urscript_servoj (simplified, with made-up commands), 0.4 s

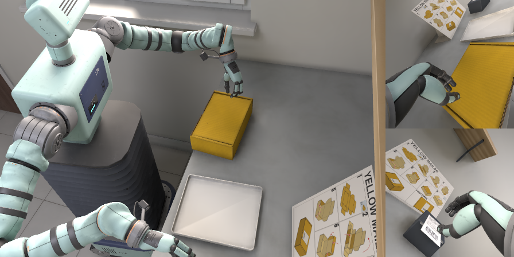R joints -10 74 9 129 20 -60 91, 477 -446 162, 60 -17 -78, 75 -23 62, 30, tips 13 18 104, 17 61 105, 4 60 105. L joints 50 43 -19 102 102 -107 42, 518 163 135, -17 -8 -98, -77 64 8, 12, tips 12 -27 105, 18 -52 106, 3 -52 105. Torso joints 240. Base. Camera 615 -694 952, -19 63 -76, 98 18 -9
right: servoj([-0.1728, 1.2984, 0.1575, 2.2459, 0.3561, -1.0390, 1.5936])
right: rq_move(161)
right: set_thumb([0.013, 0.018, 0.104])
right: set_index([0.017, 0.061, 0.105])
right: set_middle([0.004, 0.060, 0.105])
left: servoj([0.8767, 0.7506, -0.3327, 1.7783, 1.7758, -1.8662, 0.7372])
left: rq_move(216)
left: set_thumb([0.012, -0.027, 0.105])
left: set_index([0.018, -0.052, 0.106])
left: set_middle([0.003, -0.052, 0.105])
set_torso([0.240])
set_base([0.000, 0.000, 0.0000])

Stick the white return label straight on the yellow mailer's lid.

right: servoj([-0.1817, 1.2598, 0.1650, 2.2012, 0.2512, -1.0298, 1.6140])
left: servoj([0.9439, 0.7571, -0.3598, 1.6459, 1.9313, -1.9372, 0.6114])
left: rq_move(215)
left: set_thumb([0.013, -0.027, 0.105])
set_base([0.000, 0.000, -0.0002])
